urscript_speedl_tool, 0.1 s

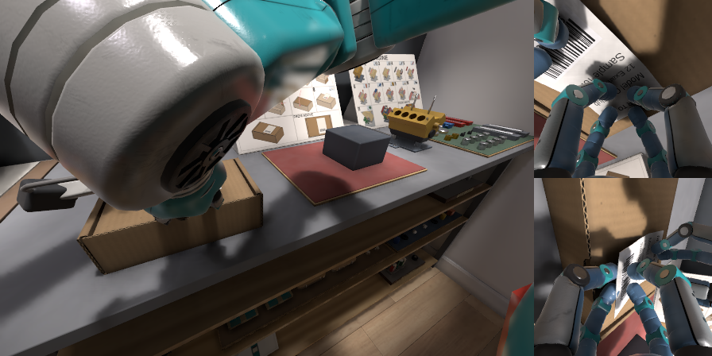R -107 153 218, -29 69 67, 43 -53 73, 15, tips 0 -15 123, 15 0 123, 0 14 123, -15 0 123. L -133 164 299, 13 99 7, -90 14 -41, 18, tips 0 14 122, 17 0 123, 0 -17 123, -17 0 123. Base. Head -35 31. Camera 247, 0 52 85, 100 0 0

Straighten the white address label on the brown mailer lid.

speedl(in_tool([0.000, 0.000, 0.000, 0.00, 0.00, 0.00]), a=5) # right
rq_move(225) # right
set_thumb([0.000, 0.000, 0.000]) # right
set_index([0.000, 0.000, 0.000]) # right
set_middle([0.000, 0.000, 0.000]) # right
set_ring([0.000, 0.000, 0.000]) # right
speedl(in_tool([0.000, 0.000, 0.000, 0.00, 0.00, 0.00]), a=5) # left
rq_move(203) # left
set_thumb([0.000, 0.009, -0.001]) # left
set_index([0.000, 0.000, 0.000]) # left
set_middle([0.000, 0.000, 0.000]) # left
set_ring([0.000, 0.000, 0.000]) # left
set_base([0.000, 0.000, 0.00])
set_head([0.00, 0.00])
